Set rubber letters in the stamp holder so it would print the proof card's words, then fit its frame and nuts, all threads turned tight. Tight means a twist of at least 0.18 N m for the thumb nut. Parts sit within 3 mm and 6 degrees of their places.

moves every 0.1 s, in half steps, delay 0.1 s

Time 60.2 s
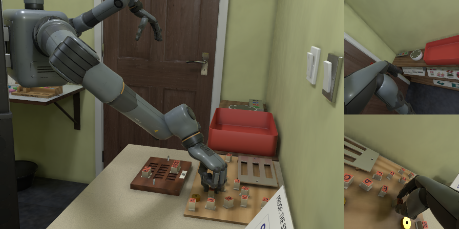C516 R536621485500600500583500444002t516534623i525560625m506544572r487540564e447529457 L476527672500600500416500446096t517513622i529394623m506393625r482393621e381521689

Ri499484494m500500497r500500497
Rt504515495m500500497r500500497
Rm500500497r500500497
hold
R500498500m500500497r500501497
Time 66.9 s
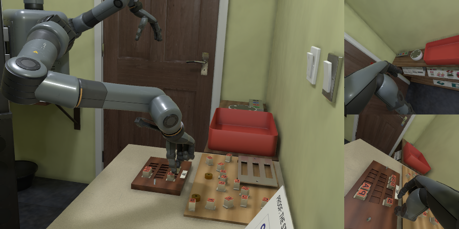C516 R513611502502600501552498585011t517527624i525566625m506544575r487540567e420541453 L476526672500600500416500446096t517513622i529394623m506393625r482393621e381521689

R599488442
R597494441500504500500
R600496440500504500500
R597498441498504499500
R595502442498504499500
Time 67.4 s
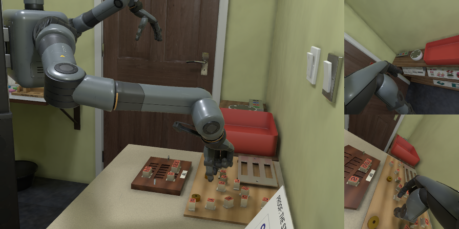C516 R543610484500600501555499584015t517524624i525568625m506544575r487540567e446545460 L476526672500600500416500446096t517513622i529394623m506393625r482393621e381521689

R588506444497504501500
R566508458497504501500
R542510472498504499500
R520508486
hold
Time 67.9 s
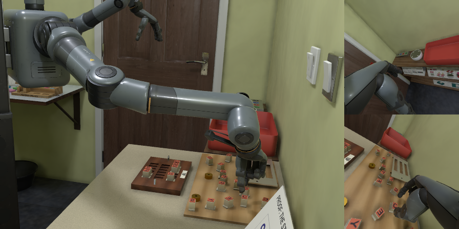C516 R559612475500600501557500582015t517524624i525568625m506544575r487540567e464546472 L476527672500600500416500446096t517513622i529394623m506393625r482393621e381521689

hold
R498500499
R500502500
R502516501
R503530503
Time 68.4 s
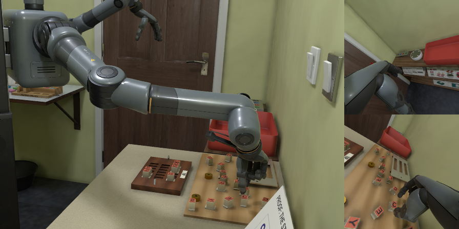C516 R559613475500600500557500582015t517524624i525568625m506544575r487540567e464547473 L476527672500600500416500446096t517513622i529394623m506393625r482393621e381521689

R501534503
R500532500
R500524500
R500514500t500505500i500496500
Rt500507500i500494500
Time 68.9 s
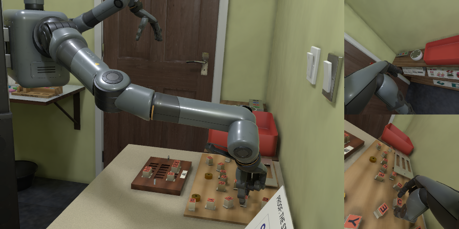C516 R559621475500600500557500582014t517525624i525568625m506544575r487540567e467550477 L476527672500600500416500446096t517513622i529394623m506393625r482393621e381521689

Ri500494500
Rt500506500i500494500
Rt500501499i500497499
Rt501507498i500492497m500500499r500500499
Rt501513496i499487495m500500497r500500497
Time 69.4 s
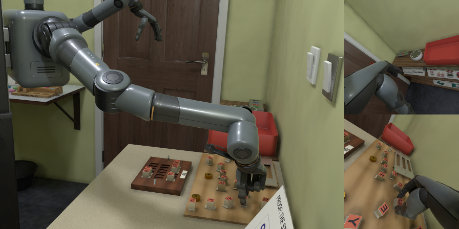C516 R559621475500600500557500582007t517530624i525562625m506544575r487540567e466550477 L476527672500600500416500446096t517513622i529394623m506393625r482393621e381521689

Rt502517495i499485495
Rm500500497r500500497
Rm500500497r500500497
Ri499485494m500500497r500500497
Rm500500497r500500497
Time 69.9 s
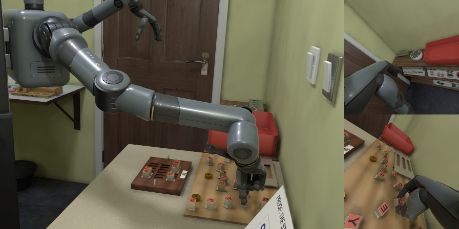C516 R559621475500600500557500582004t515532623i525561625m506544570r487540562e466550477 L476527672500600500416500446096t517513622i529394623m506393625r482393621e381521689

hold
Rt505515495m500500497r500501497
R500498500
R500492500
R500480500m500500497r500501498
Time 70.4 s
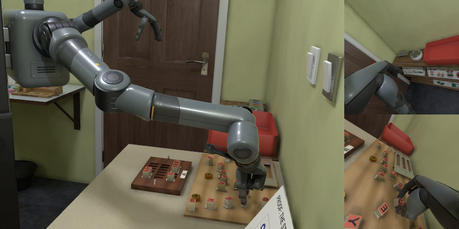C516 R559621475500600500557500582005t516532623i525561625m506544566r487541558e466550477 L476527672500600500416500446096t517513622i529394623m506393625r482393621e381521689

R500468500
R497460503500498500500
R481466512500488500500e480482474
R461478526500474500500e472486471
R437486546500456500500e463492468
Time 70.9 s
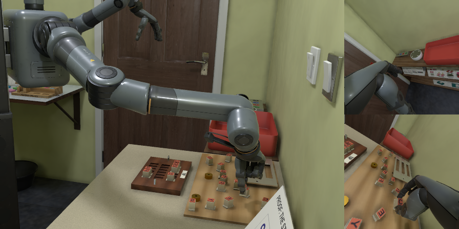C516 R555612478500600500549500587005t516531623i525561625m506544563r486542556e461546470 L476527672500600500416500446096t517513622i529394623m506393625r482393621e381521689

R418488562500442500500e458494468
R409488570499436502500e459494473
R407490571499434502500e466492477
R407494571501434503500e473492482
R408496569501436503500e478492486
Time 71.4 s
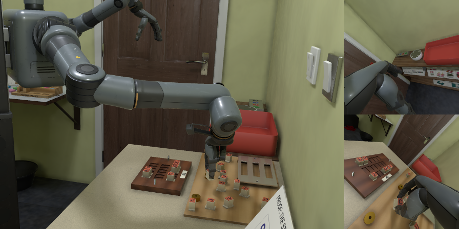C516 R531609496501600499493501600005t516531623i525561625m506544563r486542556e451544462 L476527672500600500416500446096t517513622i529394623m506393625r482393621e381521689

R408498569501436503500e482494490
R408498569501434503500e488492492
R407500571501434503500
R409502570499436502500
R413504567500438500500
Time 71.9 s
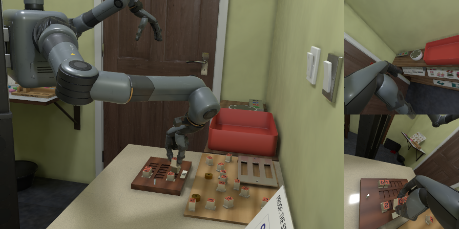C516 R505609515500600499437501577005t516531623i525561625m506544563r486542556e448542460 L476527672500600500416500446096t517513622i529394623m506393625r482393621e381521689

R418506562502442501500
R439508546501456503500
R461508531501472503500
R482506515500486500500
R494502504500496500500
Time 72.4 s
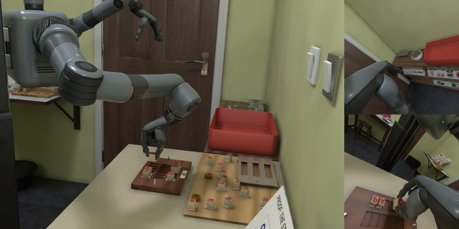C516 R491611526501600500413501550005t516531623i525561625m506544563r486542556e450543461 L476527672500600500416500446096t517513622i529394623m506393625r482393621e381521689

hold
R500500500
R500502500498502499500
R501516504486506497500
R499528508476510496500
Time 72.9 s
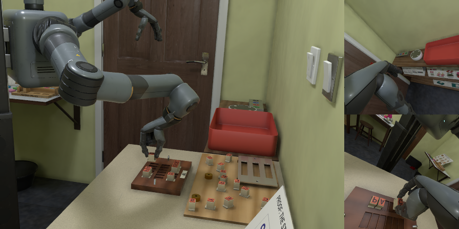C516 R491612526501600495414503552005t516531623i525561625m506544563r486542556e451543462 L476526672500600500416500446096t517513622i529394623m506393625r482393621e381521689

R500528506482508496500
R499524504
R498518499
R498510499
R497504503
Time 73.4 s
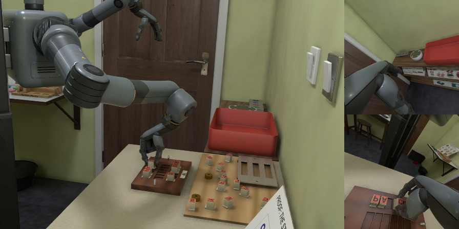C516 R490618527502599487416509554005t516531623i525561625m506544563r486542556e452545464 L476526672500600500416500446096t517513622i529394623m506393625r482393621e381521689

R498502506504500501500
R501502498513500505500
R501504492523500508500
R501506492520500505500
R501506496509500503500
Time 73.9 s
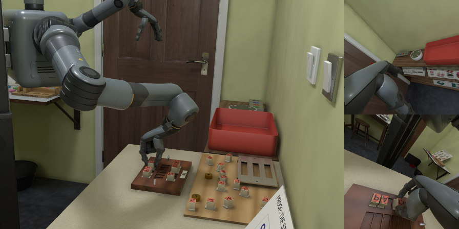C516 R490619526499600500416499555005t516531623i525561624m506544563r486542556e450547463 L476527672500600500416500446096t517513622i529394623m506393625r482393621e381521689

R501504498504500501500
Rt505516496m500501500r500501500
hold
hold
Rt504512497i499489496
Rt501504499i500496499
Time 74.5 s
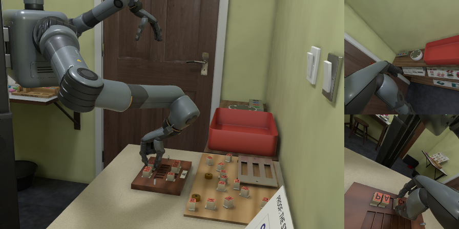C516 R491619526498600501416498555006t516531624i525562625m506545563r486543556e449547463 L476527672500600500416500446096t517513622i529394623m506393625r482393621e381521689

Rt500499500i500501500
Rt500498500i500501500
Rt500498500i500501500
Rt500498500i500502500
Rt500498500i500502500
hold
Ri500501500m500499505r500498504
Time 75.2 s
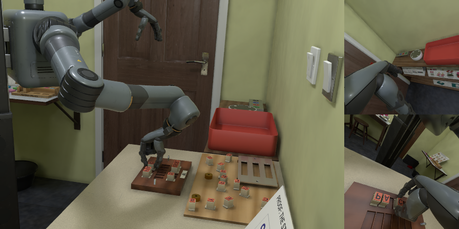C516 R490620526498600501416498555011t516527624i525565625m506545563r486543556e449547463 L476527672500600500416500446096t517513622i529394623m506393625r482393621e381521689

Rt501499500i500501500m500498507r500499505
Rm500498507r500499505
Ri500501500m500500506r500499506
Rm500501505
Rr500499504
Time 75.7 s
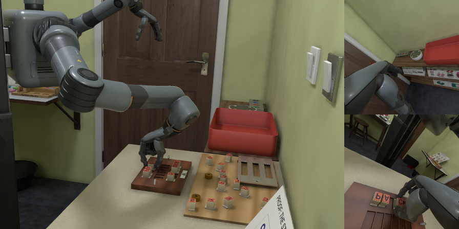C516 R490620526498600501416498555012t517526624i525566625m506543573r487541564e449547463 L476527672500600500416500446096t517513622i529394623m506393625r482393621e381521689

R500498500
R500490500
R500480500
R500474500e504482495
R504472501500502500500
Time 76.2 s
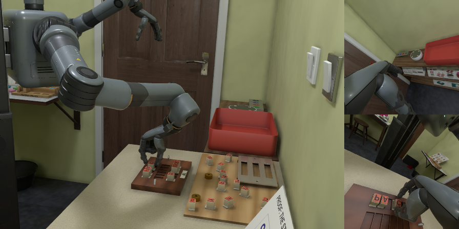C516 R491616526498600501416498555012t517526624i525566625m506544575r487540566e450545462 L476527672500600500416500446096t517513622i529394623m506393625r482393621e381521689

R520476509500516500500
R545482518500534500500t500498500i500503500
R575486529500556500500
R600488540500576500500t500498500i500502500
R609490545499584497500
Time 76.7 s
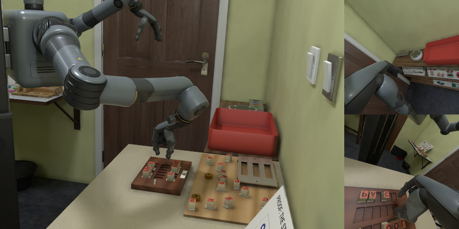C516 R506611533498600501445498583015t517525624i525569625m506544575r487540566e453547465 L476527672500600500416500446096t517513622i529394623m506393625r482393621e381521689

R612492544499586497500
R610496543499584497500
R612496544499586497500e530512528
R611500546499586496500e532512530
R613502546499586496500
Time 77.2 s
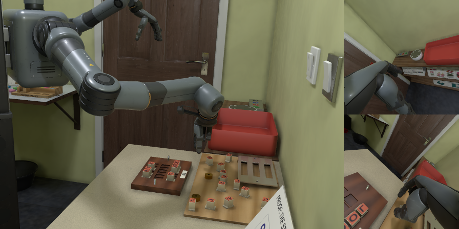C516 R537610545499600500522500597016t517524624i525569625m506544575r487540566e461552473 L476526672500600500416500446096t517513622i529394623m506393625r482393621e381521689

R610504543499582496500
R602504541499578496500
R575508533501560496500
R550510522501538498500
R524506511499518497500
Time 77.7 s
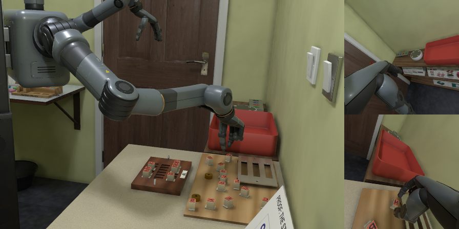C516 R560612554498600500574501567016t517524624i525569625m506544575r487540566e470558487 L476527672500600500416500446096t517513622i529394623m506393625r482393621e381521689

R506502502499506497500
hold
hold
R499514502
R499526504499500497500
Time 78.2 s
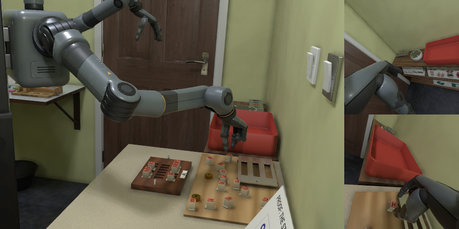C516 R561613555499600500576501565016t517524624i525569625m506544575r487540566e470559488 L476526672500600500416500446096t517513622i529394623m506393625r482393621e381521689

R497532503
R497532501
R500526500
R501514498t500503500i500497500
R500506500t500506500i500495500
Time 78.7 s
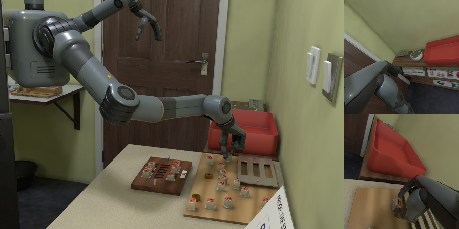C516 R560621555500600499576500565015t517525624i525568625m506544575r487540566e469562490 L476527672500600500416500446096t517513622i529394623m506393625r482393621e381521689

hold
Rt500505500i500495500
Rt500504500i500495500
Rt500499500i500499500
Rt501505498i500495498m500500499
Rt501512496i499489496m500500497r500500497
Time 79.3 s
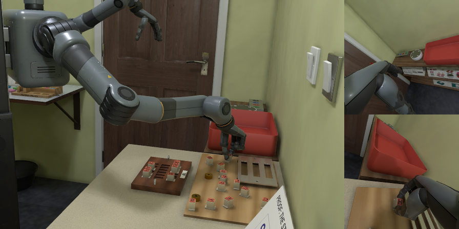C516 R560621555500600499576500565007t517530624i525563625m506544575r487540566e469562490 L476527672500600500416500446096t517513622i529394623m506393625r482393621e381521689

Rt502516495i499486495
Ri499486495m500500497r500500497
Rm500500497r500500497
Ri499486495m500500497r500500497
Rm500500497r500500497
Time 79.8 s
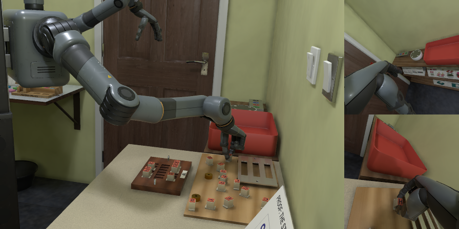C516 R560621555500600499576500565005t516532623i525562625m506544570r487540561e469562490 L476527672500600500416500446096t517513622i529394623m506393625r482393621e381521689

Rm500500497r500500497
R500498500
R500490500m500500497r500501498
R500480500
R498468499
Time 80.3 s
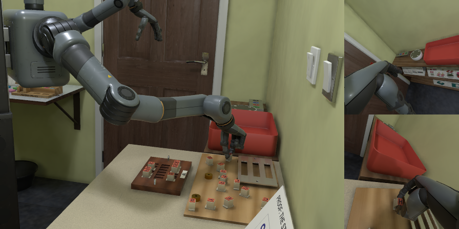C516 R561619555501600499576500565005t516532623i525562625m506544565r487541558e469561489 L476527672500600500416500446096t517513622i529394623m506393625r482393621e381521689

R494460498500502500500m500501498r500501499
R483466488500510500500
R466478475500522500500
R443486457502538501500
R425488444502550501500
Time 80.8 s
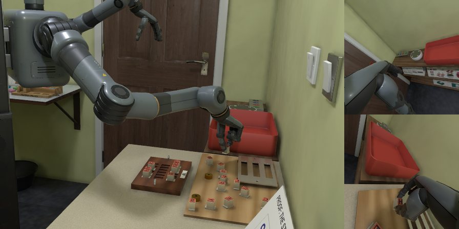C516 R553611550500600500586500552005t516532623i525562625m506545563r487542557e462561481 L476527672499600500416499446096t517513622i529394623m506393625r482393621e381521689

R418490439500554500500
R418492439500556500500
R418496439500558500500
R416498436500558500500
R416500436500556500500
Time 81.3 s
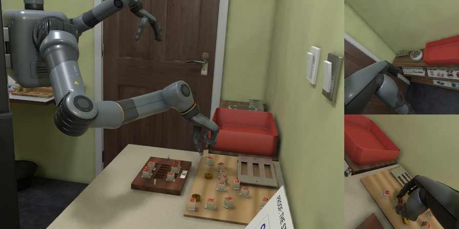C516 R531609532501600501600499501005t516532623i525562625m506545563r487542557e439566470 L476527672499600500416499446096t517513622i529394623m506393625r482393621e381521689

R416504436499556502500
R420508440499554502500t505514496r500501499
R424510445499550502500
R443512458499540502500e448506503
R463514472497526501500e470502502
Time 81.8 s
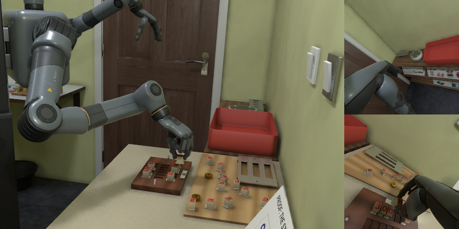C516 R511610517501600501589499455005t517532623i525562625m506545563r486543556e419570469 L476526672500600500416500446096t517513622i529394623m506393625r482393621e381521689

R481510487497512501500
R495504496499504502500
R500502500
hold
hold
hold
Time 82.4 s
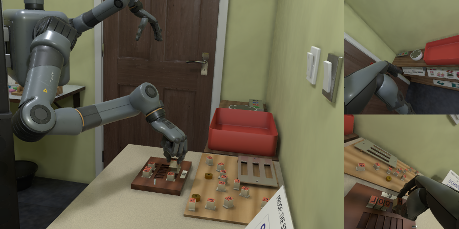C516 R508611515501600500587499450005t517532623i525562625m506545563r486543556e417570470 L476527672500600500416500446096t517513622i529394623m506393625r482393621e381521689

R501514498513498505500
R501526496526498509500
R501528496520498505500t502514496i499485495
R501524498
R498516499500500500500
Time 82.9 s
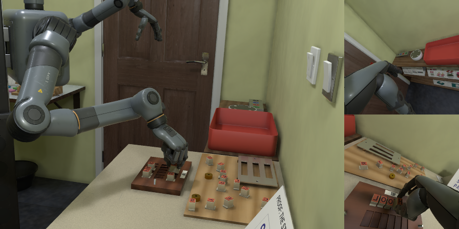C516 R509617515497599512587509452005t516532623i525562625m506545563r486543556e413571470 L476526672500600500416500446096t517513622i529394623m506393625r482393621e381521689

R500508500
R503506499
R503504497496500499500
R500502500487500495500
R497504508477500492500
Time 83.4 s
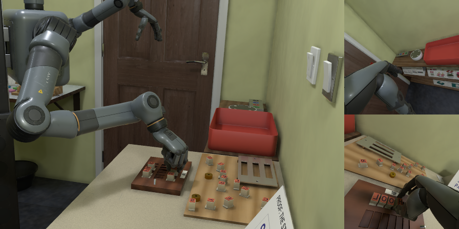C516 R509619515498600508587505451005t517531623i525561625m506545563r486543556e414571471 L476527672500600500416500446096t517513622i529394623m506393625r482393621e381521689

R497504508481500493500
R498504506489500496500
Re506498496
hold
hold
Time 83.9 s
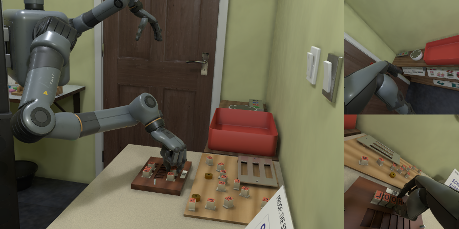C516 R509619516502600498587497451005t516531623i525561625m506545563r486543556e416572471 L476527672500600500416500446096t517513622i529394623m506393625r482393621e381521689

hold
Rt503511497i499489496
Rt501504499i500496499
Rt500499500i500501500
Rt500499500i500501500
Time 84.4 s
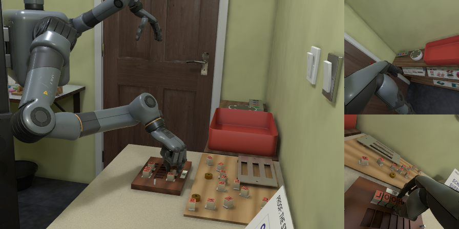C516 R508619516502600498587498451007t516530623i525562625m506545563r486543556e416572471 L476527672500600500416500446096t517513622i529394623m506393625r482393621e381521689

Rt500498500i500502500
Rt500498500i500502500
Rt500498500
Rm500500502r500499502
Ri500501500m500499505r500499505
Rm500498507r500499505
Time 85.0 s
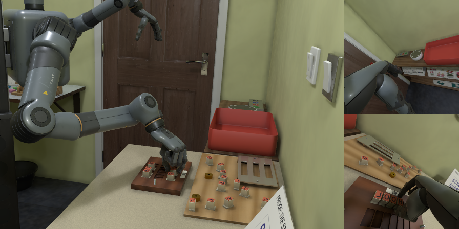C516 R508619515502600498587498451011t516528623i525565625m506545566r487542558e416572471 L476527672500600500416500446096t517513622i529394623m506393625r482393621e381521689

Rt501499500m500499508r500499505
Rr500499505
Rm500501504r500499505
R500490500
R498480499
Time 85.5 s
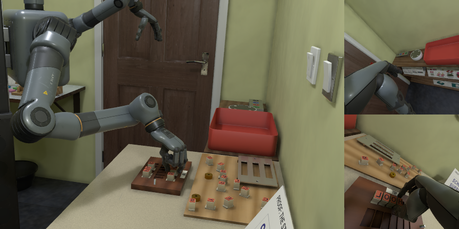C516 R508619515502600498587498451012t517527623i525566625m506544574r487541566e416572471 L476527672500600500416500446096t517513622i529394623m506393625r482393621e381521689

R500474500
R503472499500502500500
R514476486503510499500
R532482469507520498500t500499501i500501500
R552488449511534498500e526516516
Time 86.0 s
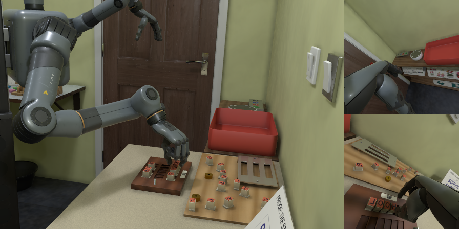C516 R512612512502600500583498444012t517527623i525566625m506544575r487541566e418573472 L476527672500600500416500446096t517513622i529394623m506393625r482393621e381521689

R571490432515546495500t500499500i500501500e537520522
R578492424515550493500e545520529
R578492424516550491500e549518530
R575494425515550488500e553516529
R575496425511552487500e560512530
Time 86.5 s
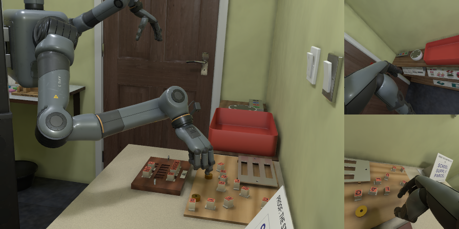C516 R533610493512598513550505414013t517526623i525567625m506544575r487541566e430578479 L476527672500600500416500446096t517513622i529394623m506393625r482393621e381521689

R577498426509552486500e565506532
R577500426509550486500e568498530
R577502426508552484500e572492530
R575504427506552483500e574486531
R572504430504550482500e576478531
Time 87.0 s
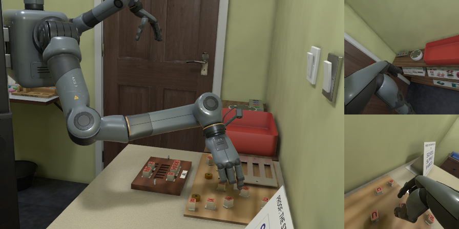C516 R555611473531595511504511401013t517526623i525567625m506544575r487541566e449577488 L476527672500600500416500446096t517513622i529394623m506393625r482393621e381521689

R570506436502546484500
R554506449500534487500
R533508467499522491500
R517504483498512493500
hold
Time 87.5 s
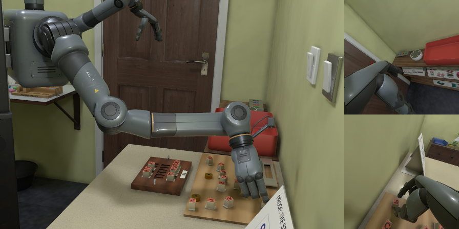C516 R567613461542591503478514403013t517526623i525567625m506544575r487541566e463571494 L476527672500600500416500446096t517513622i529394623m506393625r482393621e381521689

hold
hold
R503514492
R507528486499498502500
R506534489
